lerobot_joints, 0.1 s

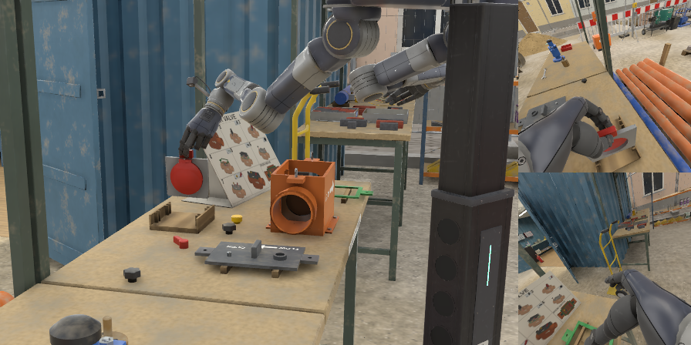R joints -21 62 100 118 3 -101 -23, 469 -341 333, 58 58 -57, 71 -71 1, 96, tips 15 -12 123, 21 106 124, 4 106 125, -13 107 122, -28 104 102. L joints 17 54 -44 51 -5 -110 145, 593 350 208, 35 23 -91, 63 -77 5, 7, tips 15 -35 124, 24 -56 125, 7 -57 125, -10 -43 56, -22 -42 51. Torso joints 769. Base. Camera -993 1250 544, 79 -58 -21, -59 -81 0
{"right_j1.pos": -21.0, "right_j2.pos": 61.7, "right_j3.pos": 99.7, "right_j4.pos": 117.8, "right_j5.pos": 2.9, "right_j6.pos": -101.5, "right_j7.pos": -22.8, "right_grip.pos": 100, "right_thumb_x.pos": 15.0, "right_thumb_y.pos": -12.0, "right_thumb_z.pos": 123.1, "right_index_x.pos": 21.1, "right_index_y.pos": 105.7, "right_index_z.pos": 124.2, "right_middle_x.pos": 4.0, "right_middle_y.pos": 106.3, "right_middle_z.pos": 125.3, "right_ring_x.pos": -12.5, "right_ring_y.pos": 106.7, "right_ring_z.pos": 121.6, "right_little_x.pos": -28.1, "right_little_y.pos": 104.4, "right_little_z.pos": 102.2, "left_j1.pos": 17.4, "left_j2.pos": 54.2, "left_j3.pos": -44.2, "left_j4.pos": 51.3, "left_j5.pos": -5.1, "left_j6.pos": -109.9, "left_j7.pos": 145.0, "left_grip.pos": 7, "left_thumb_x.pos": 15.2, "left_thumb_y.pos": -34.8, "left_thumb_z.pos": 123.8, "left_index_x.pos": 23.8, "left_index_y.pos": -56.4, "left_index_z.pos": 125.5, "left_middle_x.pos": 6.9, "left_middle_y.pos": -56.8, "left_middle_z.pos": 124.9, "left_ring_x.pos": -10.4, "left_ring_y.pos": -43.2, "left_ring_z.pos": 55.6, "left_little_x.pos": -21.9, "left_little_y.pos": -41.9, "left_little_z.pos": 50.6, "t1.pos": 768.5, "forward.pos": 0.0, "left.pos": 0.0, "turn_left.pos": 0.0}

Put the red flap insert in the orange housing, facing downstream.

{"right_j1.pos": -21.0, "right_j2.pos": 61.7, "right_j3.pos": 99.7, "right_j4.pos": 117.9, "right_j5.pos": 3.0, "right_j6.pos": -101.5, "right_j7.pos": -22.8, "right_grip.pos": 100, "right_thumb_x.pos": 14.9, "right_thumb_y.pos": -12.0, "right_thumb_z.pos": 123.1, "right_index_x.pos": 21.1, "right_index_y.pos": 105.6, "right_index_z.pos": 124.2, "right_middle_x.pos": 3.9, "right_middle_y.pos": 106.3, "right_middle_z.pos": 125.3, "right_ring_x.pos": -12.6, "right_ring_y.pos": 106.7, "right_ring_z.pos": 121.6, "right_little_x.pos": -28.2, "right_little_y.pos": 104.3, "right_little_z.pos": 102.2, "left_j1.pos": 19.4, "left_j2.pos": 52.1, "left_j3.pos": -45.8, "left_j4.pos": 57.5, "left_j5.pos": -5.8, "left_j6.pos": -110.6, "left_j7.pos": 141.7, "left_grip.pos": 0, "left_thumb_x.pos": 17.2, "left_thumb_y.pos": -52.0, "left_thumb_z.pos": 117.4, "left_index_x.pos": 21.9, "left_index_y.pos": -46.8, "left_index_z.pos": 121.4, "left_middle_x.pos": 6.0, "left_middle_y.pos": -48.1, "left_middle_z.pos": 120.9, "left_ring_x.pos": -10.7, "left_ring_y.pos": -43.7, "left_ring_z.pos": 55.3, "left_little_x.pos": -21.5, "left_little_y.pos": -41.8, "left_little_z.pos": 50.6, "t1.pos": 768.5, "forward.pos": 0.0, "left.pos": 0.0, "turn_left.pos": 0.0}
